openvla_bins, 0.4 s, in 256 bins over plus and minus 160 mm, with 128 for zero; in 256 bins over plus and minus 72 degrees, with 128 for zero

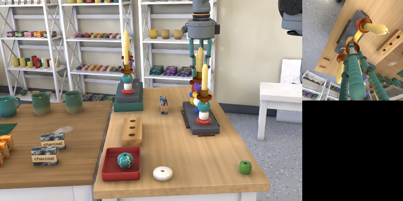R 191 -110 1201, 3 94 35, -22 35 -91, 36. Base. Camera 519, -3 -94 -35

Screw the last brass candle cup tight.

128 128 128 125 50 99 72 128 128 128
